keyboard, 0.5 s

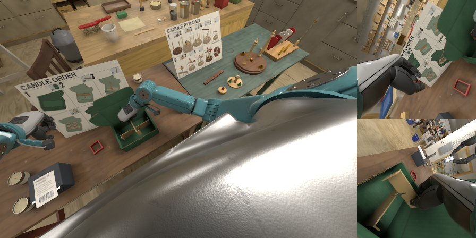R -247 548 282, -24 95 21, -81 -8 -57, 0, tips 15 40 124, 21 53 125, 4 54 125. L -448 397 154, -28 96 0, 33 9 -94, 18, tips 15 -30 125, 21 -63 126, 4 -64 125. Base. Camera 648, 0 89 46, 100 0 0

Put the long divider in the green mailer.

R> d1 f9 s1 i1
